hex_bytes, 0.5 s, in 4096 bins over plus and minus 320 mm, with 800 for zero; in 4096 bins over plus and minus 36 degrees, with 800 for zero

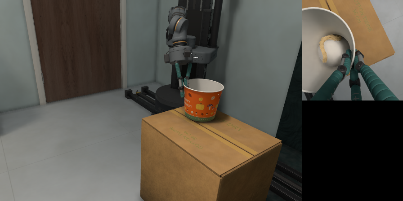R 151 379 949, 10 90 -42, -63 -28 -73, 6. Base. Camera 933, 1 40 92, 100 -3 0

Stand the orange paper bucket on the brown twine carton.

7EC7E883F800800800FFC800800800
